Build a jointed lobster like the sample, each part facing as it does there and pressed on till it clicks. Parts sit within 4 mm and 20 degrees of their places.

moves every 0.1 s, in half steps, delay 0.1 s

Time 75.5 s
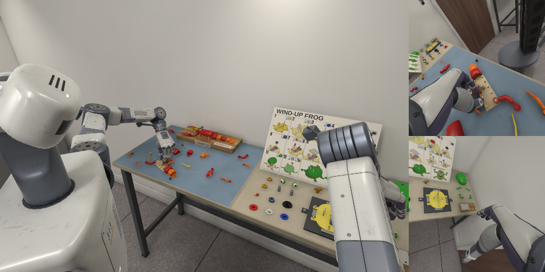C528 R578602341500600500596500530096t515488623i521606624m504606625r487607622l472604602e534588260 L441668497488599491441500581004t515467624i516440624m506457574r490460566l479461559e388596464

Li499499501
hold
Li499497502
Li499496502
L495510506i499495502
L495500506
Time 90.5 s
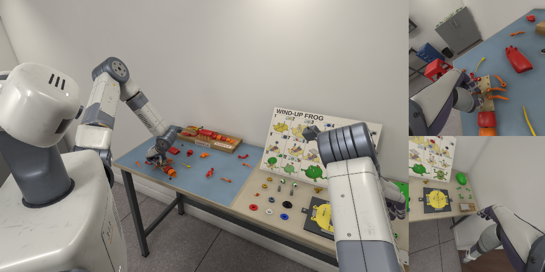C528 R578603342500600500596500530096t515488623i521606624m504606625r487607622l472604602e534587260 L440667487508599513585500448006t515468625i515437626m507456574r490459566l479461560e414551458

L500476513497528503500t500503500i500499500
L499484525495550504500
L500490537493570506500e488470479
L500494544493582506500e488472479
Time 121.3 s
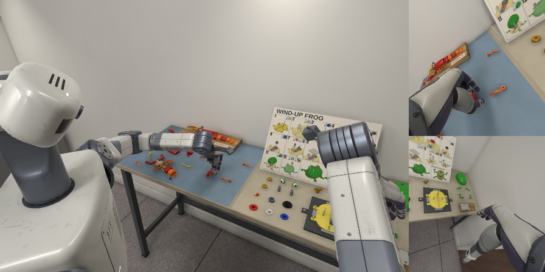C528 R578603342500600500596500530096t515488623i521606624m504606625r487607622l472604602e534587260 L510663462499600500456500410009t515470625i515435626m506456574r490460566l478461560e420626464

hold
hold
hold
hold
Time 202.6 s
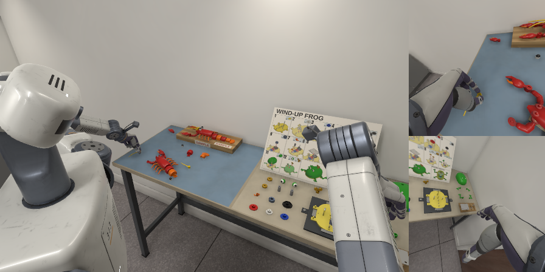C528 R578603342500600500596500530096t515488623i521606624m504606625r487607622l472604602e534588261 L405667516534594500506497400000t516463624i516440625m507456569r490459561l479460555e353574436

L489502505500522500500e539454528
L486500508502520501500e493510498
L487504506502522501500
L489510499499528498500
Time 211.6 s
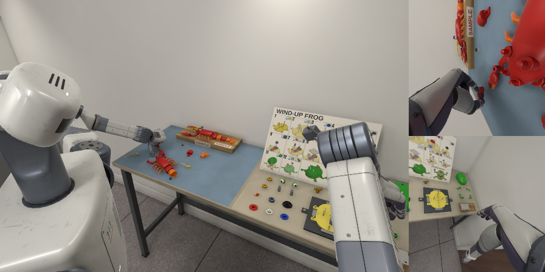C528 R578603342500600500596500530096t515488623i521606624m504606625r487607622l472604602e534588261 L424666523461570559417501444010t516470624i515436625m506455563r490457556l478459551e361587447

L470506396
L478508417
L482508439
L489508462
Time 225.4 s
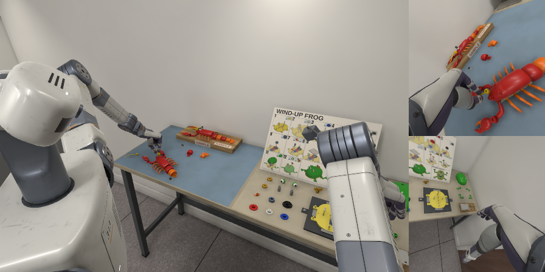C528 R578603342500600500596500530096t515488623i521606624m504606625r487607622l472604602e534588261 L432663508503600504419504442000t515461625i517446626m506456570r490460563l479460557e384552450

L499504498
hold
hold
hold
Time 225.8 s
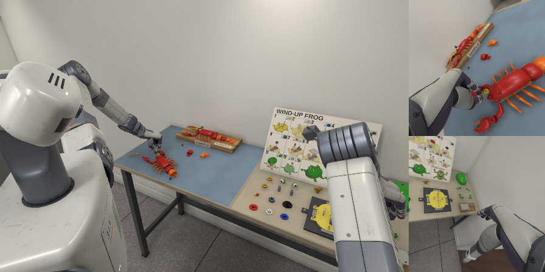C528 R578603342500600500596500530096t515488623i521606624m504606625r487607622l472604602e534588261 L432663508503600504419504442000t515461625i517446626m506456570r490460563l479460557e383553450

Lt501498499i500502499
Lt500499500i500501500
Lt500501500i500499500
Lt500503500i500497500
Lt500504500i500496500
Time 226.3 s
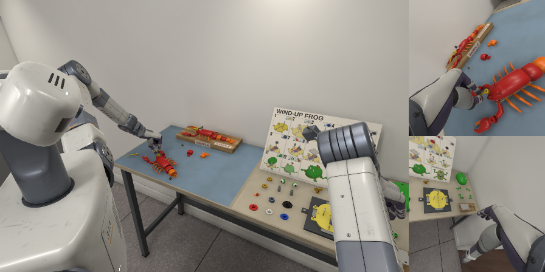C528 R578603342500600500596500530096t515488623i521606624m504606625r487607622l472604602e534588261 L432663508503600504419504442000t515462625i517446626m506456570r490460563l479460557e384553451

Lt500503500i499494500
Li499494500
Lt500499500i499495500m500500502r500500501l500500501
Li499496499m500500503r500500502l500500502
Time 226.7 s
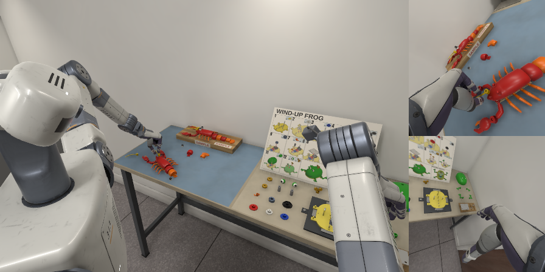C528 R578603342500600500596500530096t515488623i521606624m504606625r487607622l472604602e534588261 L432663508503600504419504442000t515466625i516445626m506456570r490460563l479460557e384553451

Lm500500503
Lm500500502r500500502
Ll500501501
Lm500500501r500500501
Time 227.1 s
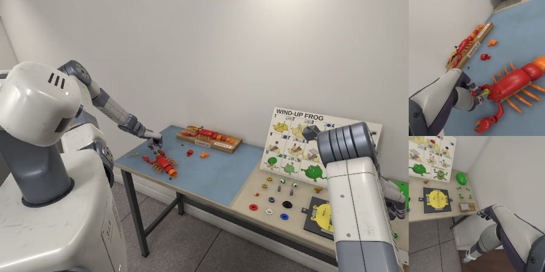C528 R578603342500600500596500530096t515488623i521606624m504606625r487607622l472604602e534588261 L432663508503600504419504442000t515464625i516442625m506456574r490460566l478461559e384553451

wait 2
L500492500
L500486500t500504500i500497500l501500500
L500480500
L501480498498500501500
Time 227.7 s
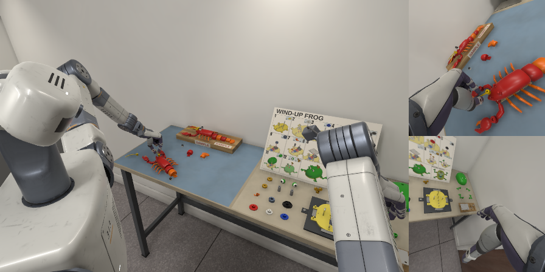C528 R578603342500600500596500530096t515488623i521606624m504606625r487607622l472604602e534588261 L432661508503600504419504442004t515467625i516440625m506456574r490460566l479461559e384551450

L499486488491500496500
L500494477483500492500
L497500470478500490500
L497500470476502490500
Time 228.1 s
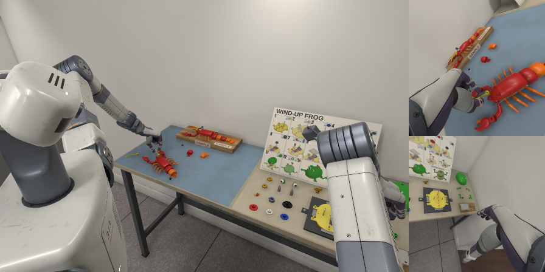C528 R578603342500600500596500530096t515488623i521606624m504606625r487607622l472604602e534588261 L432659504507600495419502441006t515468625i516439625m506456574r490460566l479461559e388547449

L498500480
hold
hold
hold
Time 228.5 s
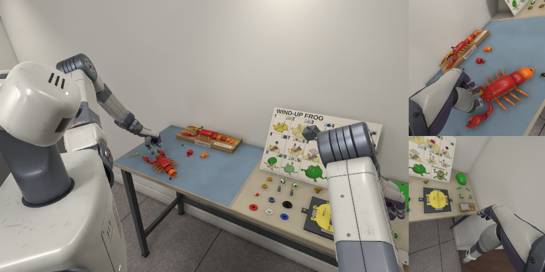C528 R578603342500600500596500530096t515488623i521606624m504606625r487607622l472604602e534588261 L432659501509599488418500442006t515468625i516439625m506456574r490460566l479461559e391547450

L498510499498498499500
L498520499
L499526498
L500522500
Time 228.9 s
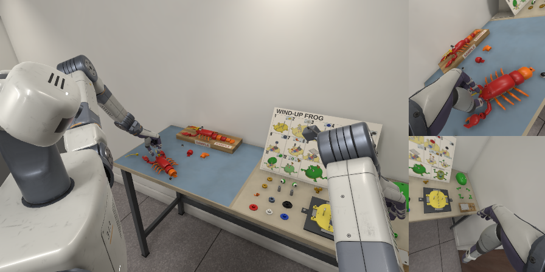C528 R578603342500600500596500530096t515488623i521606624m504606625r487607622l472604602e534588261 L432662501510599487419500441005t515468625i516440625m506456574r490460566l479461559e390549451

L498518499
L498516499i499498501
Li499497501
hold
Li499496501
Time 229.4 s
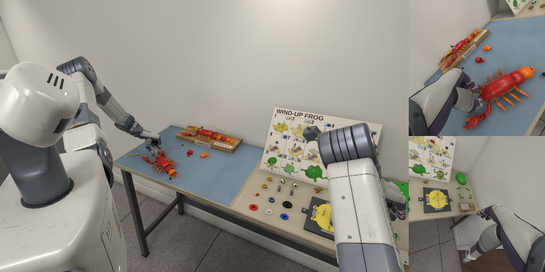C528 R578603341500600500596500530096t515488623i521606624m504606625r487607622l472604602e534588261 L432662501511599488419502441005t515468625i516441625m506456574r490460566l479461559e389549451

L498510499
L498500499i499495502
L498490499
L498480501
L487476504501490502500t500501500i499497500
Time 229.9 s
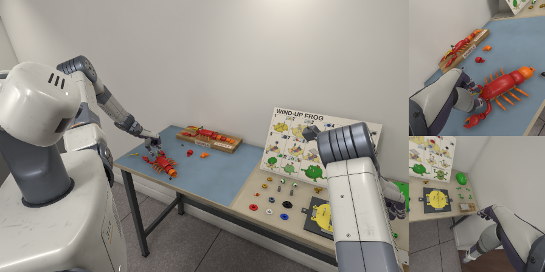C528 R578603342500600500596500530096t515488623i521606624m504606625r487607622l472604602e534588261 L432660501510599487419500441007t515468625i515436627m506456574r490460566l479461559e390547450

L466482512503472503500i500500499
L438490522504448505500
L412496534507428508500t500501500i500501499
L397498538507414510500
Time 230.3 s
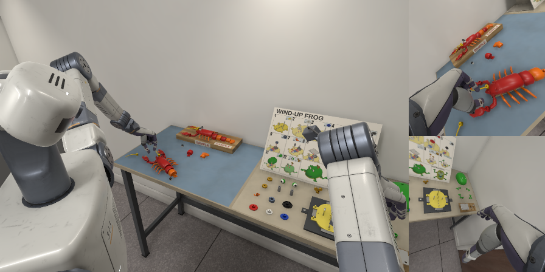C528 R578603342500600500596500530096t515488623i521606624m504606625r487607622l472604602e534588261 L419658506509599494445500417008t515469625i515437625m506456574r490460566l479461559e384545446

L392504536504410513500e385542450
L395510535501412512500e401554462
L404516534501418512500e439550482
L422522533501432512500e468544503
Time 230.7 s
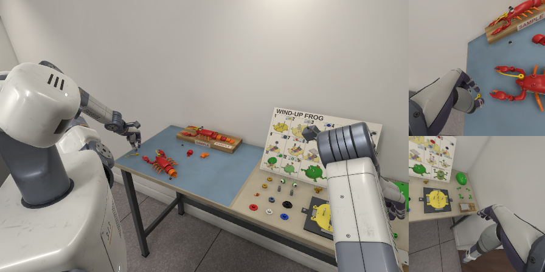C528 R578602341500600500596500530096t515488623i521606624m504606625r487607622l472604602e534588261 L402659512505600498491499400008t515470625i515437625m506456574r490460566l479461559e367553439

L443532525501448510500e486538515
L463530517500468506500
L481520507501484504500
hold
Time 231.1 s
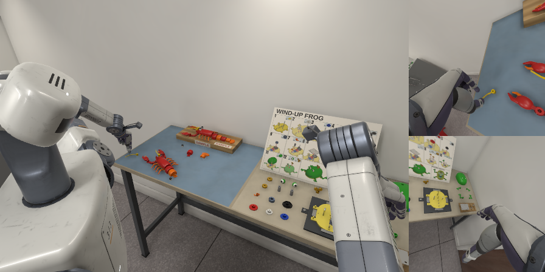C528 R578603342500600500596500530096t515488623i521606624m504606625r487607622l472604602e534588261 L393664516500600499517499401008t515470625i515437625m506456574r490460566l479461559e365559441

L500500500
hold
L502502501
L509510504
L516520504500498500500
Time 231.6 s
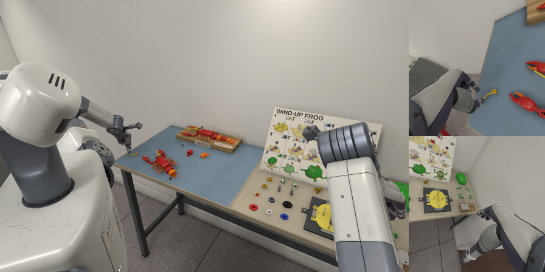C528 R578603342500600500596500530096t515488623i521606624m504606625r487607622l472604602e534588261 L394665516500600500517500401008t515470625i515437625m506456574r490460566l479461559e365559442

L518526503
L513528502
L507522502
L502518501
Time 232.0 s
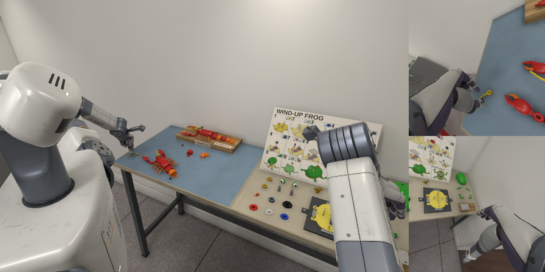C528 R578603342500600500596500530096t515488623i521606624m504606625r487607622l472604602e534588261 L397669516500600499517499402008t515470625i515437625m506456574r490460566l479461559e366563444

L500510500
hold
hold
Lt500494500i500504500
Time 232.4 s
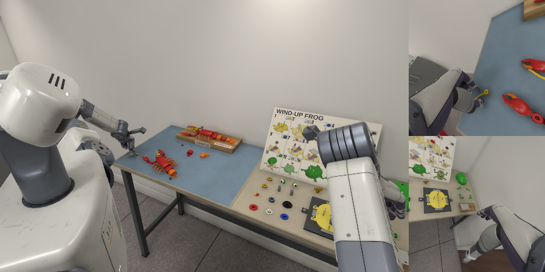C528 R578603342500600500596500530096t515488623i521606624m504606625r487607622l472604602e534588261 L397671517500600500517499402008t515469625i515437625m506456574r490460566l479461559e366564445

hold
Lt500494500i500505500
Lt500494499i500505500
Lt500495500i500505500
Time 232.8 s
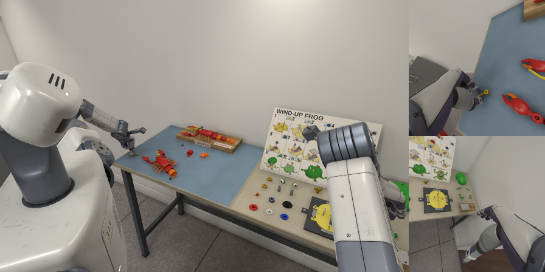C528 R578603342500600500596500530096t515488623i521606624m504606625r487607622l472604602e534588261 L397671517500600500517499402000t515462624i516443626m506456574r490460566l479461559e366564445

Lt500495500i501505500
Lt500496500i501505500
L500496500t501498499i501503499m500500499
L500490500m500500498r500500498l500500499
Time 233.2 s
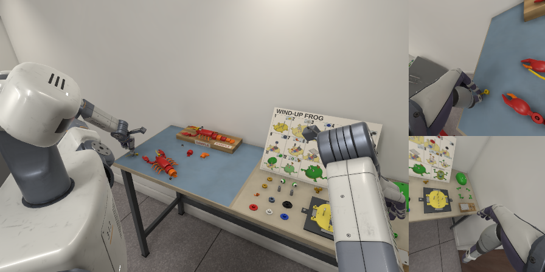C528 R578603342500600500596500530096t515488623i521606624m504606625r487607622l472604602e534588261 L397671517500600500517500402000t515460625i516445627m506456574r490460566l479461559e366564445

L500482500m500500497l500500498
L500478500t500497499i500502499r500500498
L500482500
hold
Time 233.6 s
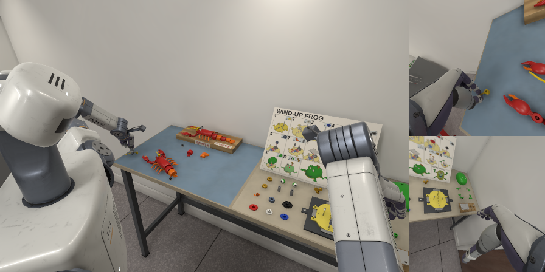C528 R578603342500600500596500530096t515488623i521606624m504606625r487607622l472604602e534588261 L397667517500600500518500402000t515461624i516445626m506456571r490460564l479461557e366562444

hold
hold
L515484496500512500500
L534466488500526500500
L558460479502548499500
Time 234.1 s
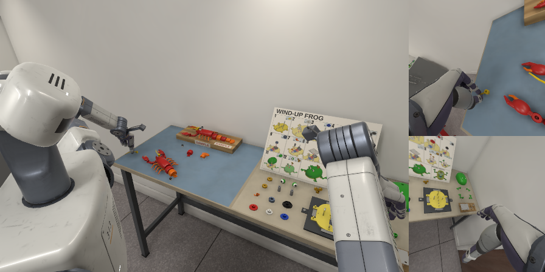C528 R578603342500600500596500530096t515488623i521606624m504606625r487607622l472604602e534588261 L399664516500600499510499401000t515460624i516445626m506456571r490460563l479461557e366559442

L577468471502564499500
L591484467500574500500
L594494466500576500500
L587502469500570500500
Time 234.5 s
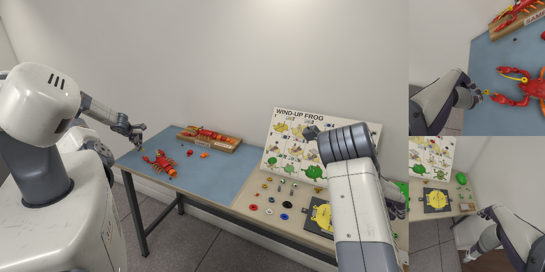C528 R578603341500600500596500530096t515488623i521606624m504606625r487607622l472604602e534588261 L412660511500600500473500404000t515460624i516445626m506456571r490460563l479461557e369554442

L577502471500562500500
L558502479499548498500
L545504483499536498500
L524504491499520498500
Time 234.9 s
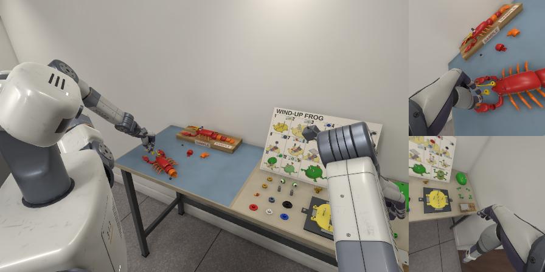C528 R578603342500600500596500530096t515488623i521606624m504606625r487607622l472604602e534588261 L426660506500600501439500421000t515460624i516445626m506456571r490460563l479461557e378550446

hold
L500500500
L500500500500500500500
hold
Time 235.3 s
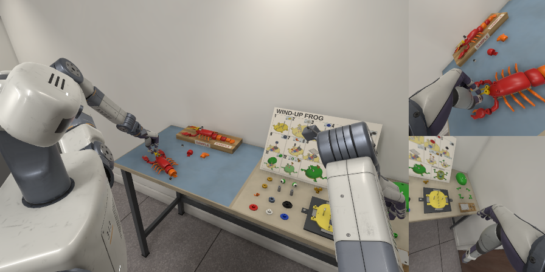C528 R578603342500600500596500530096t515488623i521606624m504606625r487607622l472604602e534588261 L428661505500600500434500425000t515460624i516445626m506456571r490460563l479461557e379550446

L498502501
hold
L496504501
L499504502
L499504502
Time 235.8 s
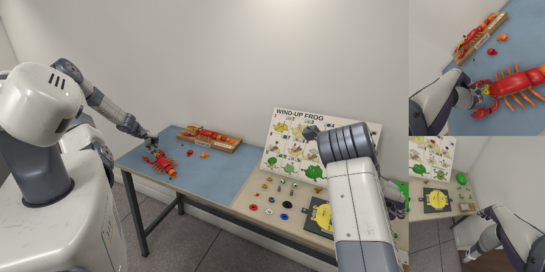C528 R578603342500600500596500530096t515488623i521606624m504606625r487607622l472604602e534588261 L428661505500600500434500425000t515460624i516445626m506456571r490460563l479461557e379551446

L500504500
L500506500
hold
L500504500
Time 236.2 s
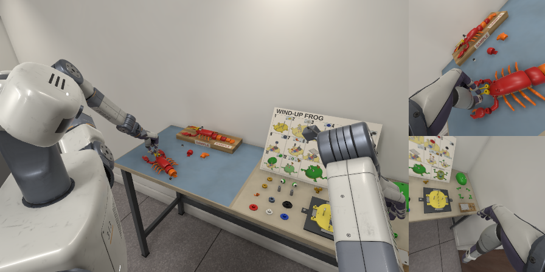C528 R578603342500600500596500530096t515488623i521606624m504606625r487607622l472604602e534588261 L428662505500600500434500425000t515460624i516445626m506456571r490460563l479461557e378552447

L501504498
L501504498
hold
L500502500
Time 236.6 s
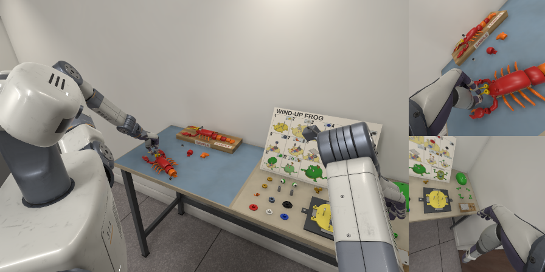C528 R578603342500600500596500530096t515488623i521606624m504606625r487607622l472604602e534588261 L428663505500600500434500425000t515460624i516445626m506456571r490460563l479461557e377552447

hold
hold
hold
Lt500499500i500501500
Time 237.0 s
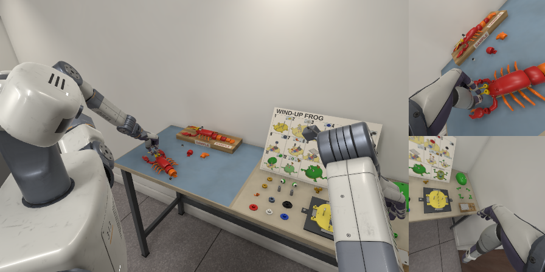C528 R578603342500600500596500530096t515488623i521606624m504606625r487607622l472604602e534588261 L428663505500600500434500425000t515460624i516445626m506456571r490460563l479461557e377553447

Lt499500500i500501500
Lt500502500i500498500
Lt500503500i500497500
hold
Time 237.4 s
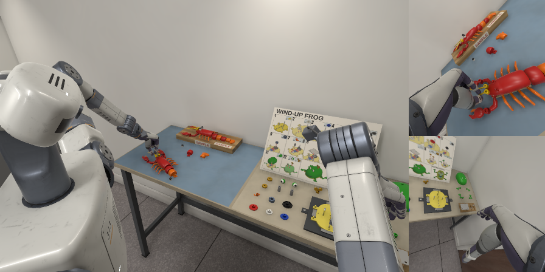C528 R578603342500600500596500530096t515488623i521606624m504606625r487607622l472604602e534588261 L428663505500600500434500425000t515462625i516444626m506456571r490460563l479461557e377553447

hold
hold
Li499498500
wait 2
L500496500i500498500
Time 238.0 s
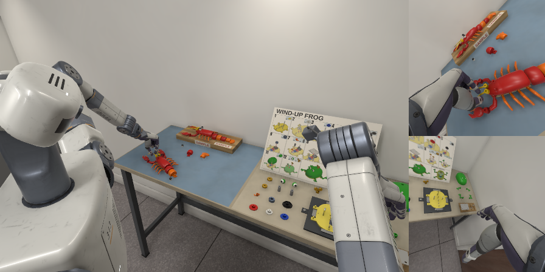C528 R578603342500600500596500530096t515488623i521606624m504606625r487607622l472604602e534588261 L428663505500600500434500425000t515464625i516442625m506456571r490460563l479461557e377553447

L500488500i500498500
L500482500t500504500i499495500m500500501r500500501l500500501
L500480500i499497500m500500502r500500502
L502484493497500497500i500499500l500500502
